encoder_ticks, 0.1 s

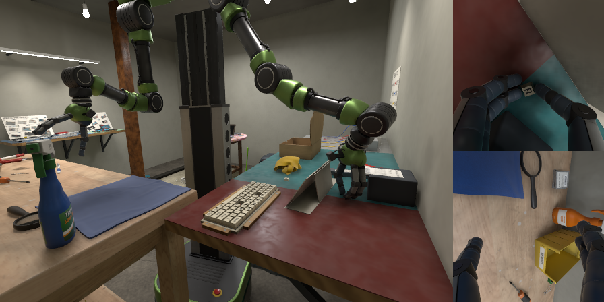R joints 6 -10 121 0 -112 0, 473 -262 195, 64 -7 -77, 76 -8 64, 126, tips 0 -75 146, 12 74 147, -12 74 147. L joints 64 26 46 -18 -106 -39, 261 639 17, 8 -7 -99, -88 -47 -4, 17, tips 0 17 145, 12 -18 146, -12 -16 146. Torso joints 816. Base. Camera 978 506 296, -92 -33 -21, -33 94 -4
2117,1935,3429,2049,777,2051,126,0,-75,146,12,74,147,-12,74,147,2780,2349,2577,1838,838,1608,17,0,17,145,12,-18,146,-12,-16,146,816,0,0,2048

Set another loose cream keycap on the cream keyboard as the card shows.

2116,1936,3430,2048,777,2052,126,0,-75,146,12,74,147,-12,74,147,2780,2350,2573,1839,842,1609,10,0,14,146,12,-13,147,-12,-12,147,816,0,0,2048
